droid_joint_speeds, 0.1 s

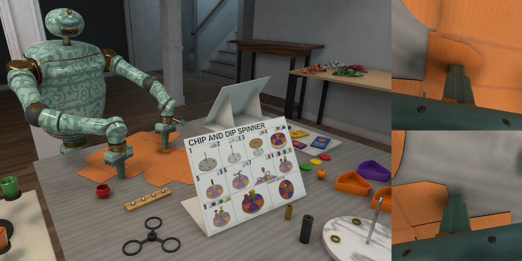R joints 77 25 -78 61 100 -97 65, 608 -206 12, 1 0 -100, 0 -100 0, 0. L joints 75 13 -72 57 99 -94 68, 607 82 21, 1 -18 -98, 1 -98 18, 0. Torso joints 273. Base. Camera 1381 -860 617, -49 78 -39, 85 53 -1

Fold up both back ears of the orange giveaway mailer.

[0.01, 0.00, 0.00, 0.03, 0.01, -0.02, 0.04, 1.00, 0.00, 0.00, 0.00, 0.00, 0.00, 0.00, 0.00, 1.00, -0.001, 0.000, 0.000, 0.00]
